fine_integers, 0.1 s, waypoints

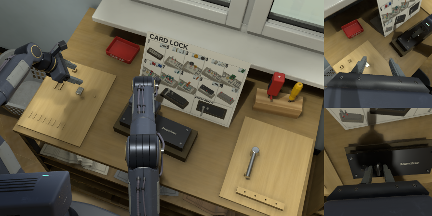R 547 1 111, 0 0 -100, -7 -100 0, 30. L 567 290 227, 40 -40 -82, -71 -71 0, 66. Base. Camera -81 -298 1413, 46 17 -87, 36 -93 1
54706,112,11117,-31385,1155,-11,3033,56665,29018,22725,25887,-10674,8029,6633,0,0,0

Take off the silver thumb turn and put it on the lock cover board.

54719,56,11216,-31389,1150,-32,33,56670,29017,22723,25943,-10575,7903,6633,47,78,7
